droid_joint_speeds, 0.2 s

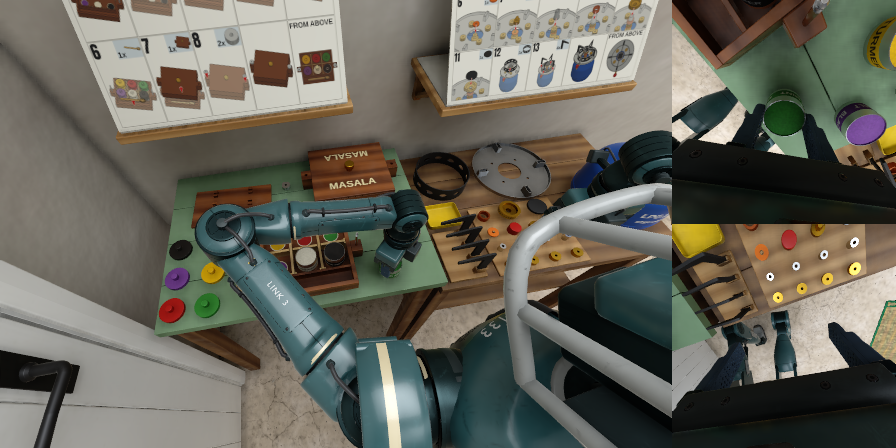R joints 108 57 -81 128 -67 103 -105, 320 -201 153, 0 0 -100, 0 -100 0, 110. L joints 105 44 -100 129 98 -83 -44, 331 133 45, 0 0 -100, 78 -63 0, 50. Torso joints 233. Base. Camera 33 263 686, 54 -1 -84, -6 -100 -3

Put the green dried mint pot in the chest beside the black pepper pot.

[0.00, 0.00, 0.00, 0.00, 0.00, 0.00, 0.00, 0.00, 0.20, 0.02, 0.22, -0.07, 0.34, -0.21, -0.08, 0.64, 0.000, 0.000, 0.000, 0.00]
